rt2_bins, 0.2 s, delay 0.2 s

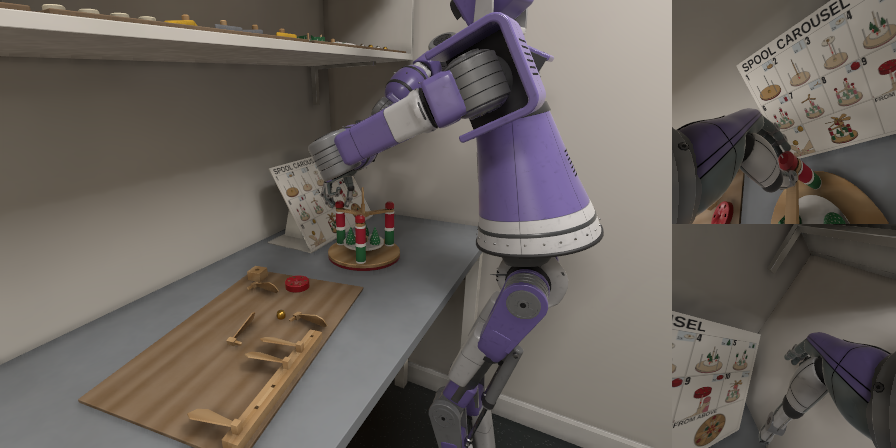R 490 -285 291, 27 -33 -91, 58 -70 42, 96, tips 15 -12 123, 21 106 124, 4 106 125, -13 107 122. L 471 -45 158, 0 -3 -100, -96 -29 1, 30, tips 15 -25 124, 23 -69 125, 6 -69 126, -10 -40 66. Base. Camera -171 945 501, 52 -79 -33, -84 -54 -4

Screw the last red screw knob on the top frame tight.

0 128 128 128 128 128 128 0 128 128 128 128 128 128 128 128 128 128 128 128 128 128 128 128 128 115 203 128 126 127 128 128 128 128 128 128 128 128 128 128 128 128
